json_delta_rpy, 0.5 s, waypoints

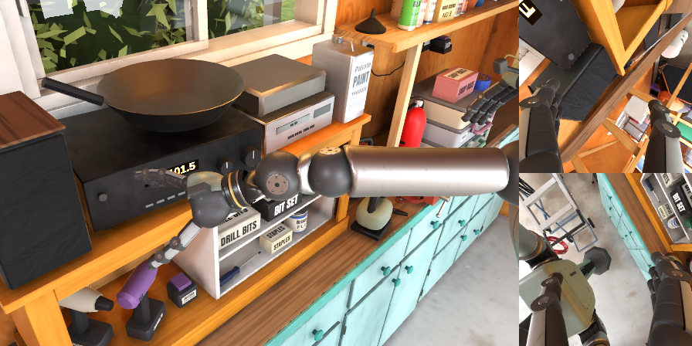R 331 39 223, 9 26 -96, 89 -46 -4, 126, tips 0 -75 145, 23 74 147, 0 74 147, -23 74 147. L 651 655 146, 67 59 -44, -73 44 -52, 126, tips 0 76 145, 23 -74 147, 0 -74 147, -23 -74 147. Camera 134 930 614, 58 -60 -55, -70 -71 3

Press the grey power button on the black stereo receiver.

{"right": {"position": {"x": 0.0, "y": 0.1, "z": 0.1}, "rotation": {"roll": 0.0, "pitch": -0.1, "yaw": 0.0}}, "left": {"position": {"x": 58.6, "y": 12.0, "z": -45.8}, "rotation": {"roll": 12.6, "pitch": -12.3, "yaw": -29.5}, "thumb": {"thumb_x": 0.0, "thumb_y": 0.1, "thumb_z": 0.0}}}
